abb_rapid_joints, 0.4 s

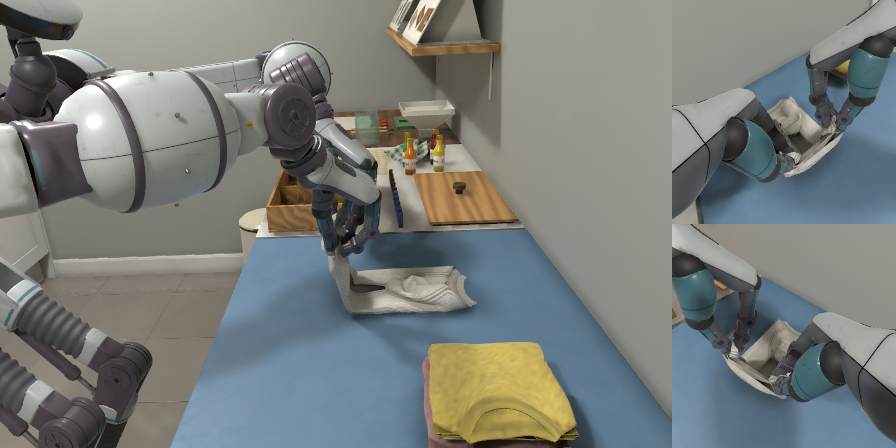R joints 136 53 -97 108 91 -56 38, 745 -127 127, -21 21 -96, 91 40 -12, 0, tips 21 48 154, 30 68 155, 6 67 154. L joints 129 39 -87 113 69 -69 78, 729 -21 129, -13 -28 -95, -99 12 11, 0, tips 21 -48 153, 30 -64 155, 6 -64 153. Torso joints 287. Base. Camera 911 -921 479, -19 91 -37, 98 19 -5
T_ROB_R: MoveAbsJ [136.3,53.4,-96.9,108.0,91.5,-56.3,38.3], vmax, fine, tool0;
T_ROB_R: g_MoveTo 0.0;
T_ROB_R: Set_thumb [21.0,48.2,154.4];
T_ROB_R: Set_index [29.7,67.9,155.5];
T_ROB_R: Set_middle [5.6,67.5,154.1];
T_ROB_L: MoveAbsJ [128.6,39.3,-86.8,113.1,69.4,-69.0,77.6], vmax, fine, tool0;
T_ROB_L: g_MoveTo 0.0;
T_ROB_L: Set_thumb [20.8,-47.6,153.1];
T_ROB_L: Set_index [29.8,-64.0,155.2];
T_ROB_L: Set_middle [6.5,-64.4,152.5];
Set_torso [287.0];
Set_base [0.0,0.0,0.0];

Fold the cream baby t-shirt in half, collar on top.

T_ROB_R: MoveAbsJ [135.7,48.6,-95.0,98.9,96.9,-60.1,33.3], vmax, fine, tool0;
T_ROB_R: Set_thumb [23.7,70.3,146.7];
T_ROB_R: Set_index [29.0,53.5,149.8];
T_ROB_R: Set_middle [6.0,63.0,152.2];
T_ROB_L: MoveAbsJ [128.8,37.3,-85.3,104.8,75.4,-69.4,70.8], vmax, fine, tool0;
T_ROB_L: Set_thumb [23.2,-64.7,146.8];
T_ROB_L: Set_index [28.9,-50.9,150.2];
T_ROB_L: Set_middle [5.8,-62.9,151.9];
